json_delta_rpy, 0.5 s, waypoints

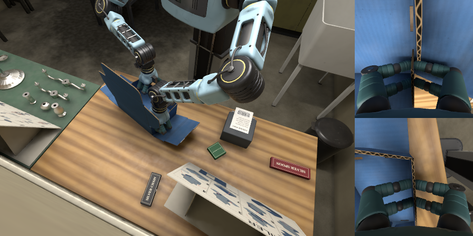R 283 -58 35, 1 0 -100, -100 1 -1, 0, tips 19 -8 106, 19 5 104, -19 7 103, -19 -7 103. L 403 121 21, 15 0 -99, -2 100 -1, 0, tips 19 6 109, 19 -9 108, -19 -8 106, -19 6 107. Base. Camera 662 478 776, -40 -37 -84, -69 73 0

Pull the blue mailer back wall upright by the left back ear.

{"right": {"position": {"x": 0.3, "y": -0.5, "z": -0.3}, "thumb": {"thumb_x": 0.0, "thumb_y": 3.1, "thumb_z": -0.4}, "index": {"index_x": 0.0, "index_y": -6.8, "index_z": -4.9}, "middle": {"middle_x": 0.0, "middle_y": -10.0, "middle_z": -10.9}, "ring": {"ring_x": 0.0, "ring_y": 9.9, "ring_z": -8.9}}, "left": {"position": {"x": -0.7, "y": 0.1, "z": -4.8}, "rotation": {"roll": 0.1, "pitch": 0.7, "yaw": -0.1}, "thumb": {"thumb_x": 0.0, "thumb_y": -2.9, "thumb_z": -1.6}, "index": {"index_x": 0.0, "index_y": 4.4, "index_z": -3.0}, "middle": {"middle_x": 0.0, "middle_y": 3.0, "middle_z": 0.1}, "ring": {"ring_x": 0.0, "ring_y": -4.1, "ring_z": -1.4}}, "base": {"forward": 0.1, "left": 0.0, "turn_left": 0.0}}
